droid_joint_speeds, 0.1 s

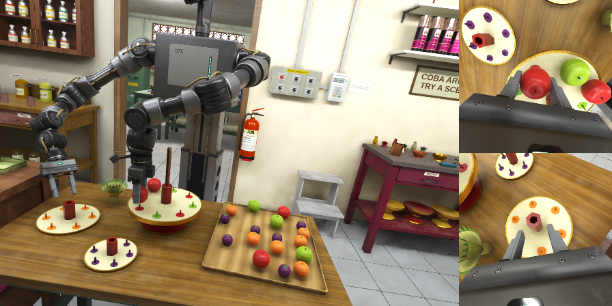R joints 26 49 -50 85 -43 -3 -144, 501 -298 90, 32 56 -77, 86 -50 0, 46. L joints 74 -5 -109 74 -69 -10 -87, 468 -16 135, 0 0 -100, -97 -23 0, 54. Torso joints 875. Base. Camera 1208 440 578, -94 -20 -29, -25 96 13

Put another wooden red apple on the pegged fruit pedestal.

[0.00, 0.00, 0.00, 0.00, 0.00, 0.01, 0.00, 0.58, -0.12, -0.07, -0.09, -0.23, 0.12, -0.01, -0.14, 0.59, 0.001, 0.000, 0.000, 0.00]
